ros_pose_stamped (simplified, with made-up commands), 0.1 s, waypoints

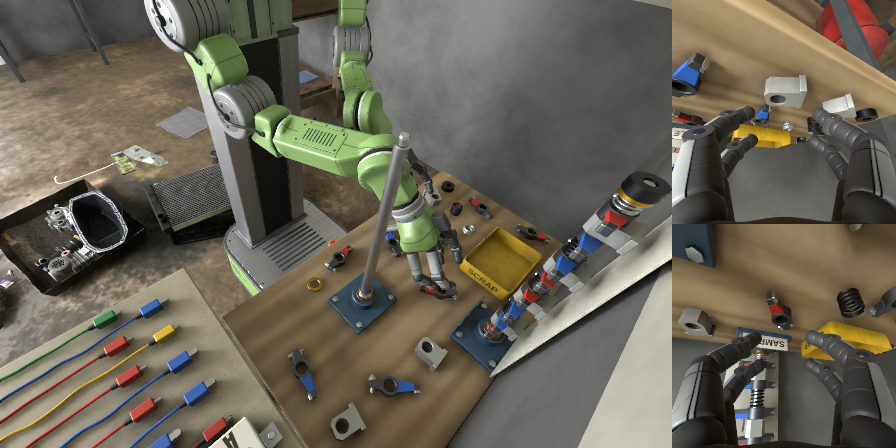R 618 -54 792, 61 23 -76, -36 93 -1, 48, tips 19 -32 147, 18 32 146, -18 32 147, -18 -32 146. L 461 80 776, 61 27 -75, -41 91 1, 64, tips 18 40 147, 18 -40 147, -18 -40 147, -18 40 147. Base. Camera 693 -448 1285, -46 48 -75, 68 73 5
right_pose: {position: {x: 0.6178, y: -0.0544, z: 0.7923}, orientation: {x: -0.171, y: 0.923, z: 0.060, w: 0.340}}
right_gripper: {position: 0.0482}
right_thumb: {thumb_x: 0.0187, thumb_y: -0.0322, thumb_z: 0.1468}
right_index: {index_x: 0.0184, index_y: 0.0319, index_z: 0.1464}
right_middle: {middle_x: -0.0184, middle_y: 0.0317, middle_z: 0.1466}
right_ring: {ring_x: -0.0184, ring_y: -0.0319, ring_z: 0.1464}
left_pose: {position: {x: 0.4606, y: 0.0802, z: 0.7760}, orientation: {x: -0.193, y: 0.914, z: 0.076, w: 0.348}}
left_gripper: {position: 0.0639}
left_thumb: {thumb_x: 0.0184, thumb_y: 0.0396, thumb_z: 0.1470}
left_index: {index_x: 0.0184, index_y: -0.0403, index_z: 0.1467}
left_middle: {middle_x: -0.0184, middle_y: -0.0396, middle_z: 0.1467}
left_ring: {ring_x: -0.0184, ring_y: 0.0395, ring_z: 0.1465}
base: {forward: 0.0000, left: 0.0000, turn_left: 0.000}

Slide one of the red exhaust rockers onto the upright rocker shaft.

right_pose: {position: {x: 0.6371, y: -0.0491, z: 0.7756}, orientation: {x: -0.188, y: 0.915, z: 0.068, w: 0.351}}
right_gripper: {position: 0.0483}
right_thumb: {thumb_x: 0.0187, thumb_y: -0.0321, thumb_z: 0.1468}
right_index: {index_x: 0.0184, index_y: 0.0320, index_z: 0.1464}
right_middle: {middle_x: -0.0184, middle_y: 0.0321, middle_z: 0.1471}
left_pose: {position: {x: 0.4607, y: 0.0800, z: 0.7761}, orientation: {x: -0.190, y: 0.915, z: 0.074, w: 0.349}}
left_gripper: {position: 0.0642}
left_thumb: {thumb_x: 0.0184, thumb_y: 0.0399, thumb_z: 0.1471}
left_index: {index_x: 0.0184, index_y: -0.0409, index_z: 0.1470}
left_ring: {ring_x: -0.0184, ring_y: 0.0390, ring_z: 0.1466}
base: {forward: -0.0001, left: -0.0003, turn_left: 0.001}
